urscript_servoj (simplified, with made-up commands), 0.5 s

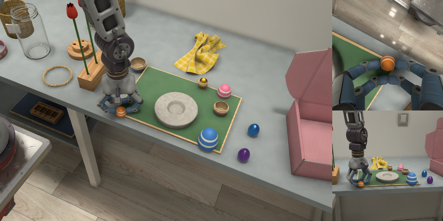R joints 32 32 136 0 12 -152, 617 -203 12, 0 0 -100, -50 87 0, 27, tips 18 -21 131, 18 22 131, -18 6 130, -18 -6 130. Torso joints 363. Base. Camera 96 -550 767, 59 23 -78, 41 -91 4
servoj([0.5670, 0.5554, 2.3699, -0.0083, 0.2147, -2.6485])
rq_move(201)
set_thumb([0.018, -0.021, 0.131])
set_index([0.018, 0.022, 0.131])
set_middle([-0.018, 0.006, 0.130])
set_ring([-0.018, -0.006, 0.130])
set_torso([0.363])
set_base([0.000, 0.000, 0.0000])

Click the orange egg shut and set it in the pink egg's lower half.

servoj([0.5783, 0.4515, 2.2809, -0.0013, 0.4082, -2.6661])
rq_move(232)
set_thumb([0.018, -0.014, 0.128])
set_index([0.018, 0.012, 0.127])
set_middle([-0.018, -0.002, 0.126])
set_ring([-0.018, 0.002, 0.126])
set_base([0.000, 0.000, 0.0002])
